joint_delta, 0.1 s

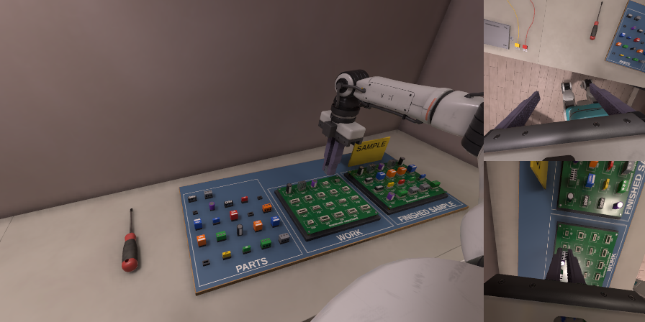R joints 108 84 -111 69 -87 87 -82, 382 -649 95, 0 0 -100, -91 41 0, 13. L joints 150 30 -110 97 141 -98 61, 349 130 397, 0 0 -100, 0 -100 0, 128. Torso joints 355. Base. Head -42 34. Camera 135 -60 522, 61 -56 -57, -68 -74 0

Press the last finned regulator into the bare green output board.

R480500493502508474501488 L500499500500500500500500 B500500500 E500500
